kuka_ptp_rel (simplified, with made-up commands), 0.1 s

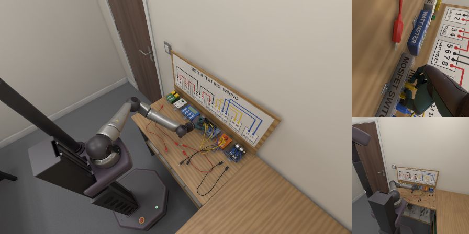R joints -37 102 -67 92 0 -57 2, 698 -101 870, 69 -56 -46, 61 79 -6, 10, tips 18 29 107, 18 65 108, 7 43 71, -10 41 61, -22 40 55. Torso joints 777. Base. Camera 174 -523 1862, 33 50 -80, 78 -62 -7

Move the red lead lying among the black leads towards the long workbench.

PTP_REL {A1 -0.51, A2 -0.16, A3 0.13, A4 0.66, A5 0.06, A6 -0.13, A7 -0.02}
GRIP(9.8)
SET_middle({middle_x 0.0, middle_y -0.1, middle_z 1.2})
SET_ring({ring_x 0.0, ring_y -0.4, ring_z 1.7})
SET_little({little_x 0.2, little_y 0.4, little_z 1.3})
